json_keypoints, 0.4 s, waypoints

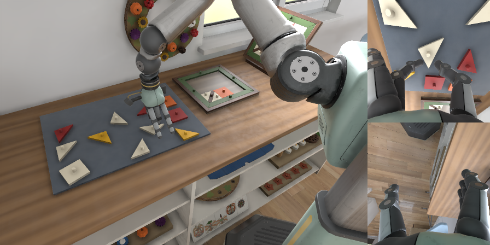R 424 -138 247, -1 -1 -100, 47 88 -1, 126, tips 0 -75 145, 23 74 147, 0 74 147, -23 74 147. L 122 649 63, 1 -1 -100, 71 70 0, 23, tips 0 21 144, 23 -98 133, 0 -19 146, -23 -102 129. Base. Camera -505 401 646, 73 15 -67, 23 -97 3
{"right": {"points": [424.7, -136.7, 367.1, 389.0, -202.0, 247.9, 458.1, -73.3, 246.2], "thumb": [0.0, -75.3, 145.1], "index": [23.0, 73.7, 146.7], "middle": [0.0, 73.7, 146.7], "ring": [-23.0, 73.7, 146.7]}, "left": {"points": [120.7, 649.5, 182.5, 136.9, 663.6, 62.5, 106.6, 633.6, 62.5], "thumb": [0.0, 21.3, 144.4], "index": [23.0, -98.2, 133.0], "middle": [0.0, -19.1, 146.4], "ring": [-23.0, -102.4, 129.0]}, "base": [0.0, 0.0, 0.000]}

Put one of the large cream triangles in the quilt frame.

{"right": {"points": [425.0, -137.2, 366.8, 389.2, -202.5, 247.8, 458.4, -73.8, 246.0], "ring": [-23.0, 73.6, 146.8]}, "left": {"points": [114.8, 653.9, 179.9, 130.6, 668.5, 60.0, 100.5, 638.6, 59.9], "thumb": [0.0, 21.6, 144.5], "index": [23.0, -101.6, 129.6], "middle": [0.0, -19.4, 146.5], "ring": [-23.0, -102.5, 128.9]}}
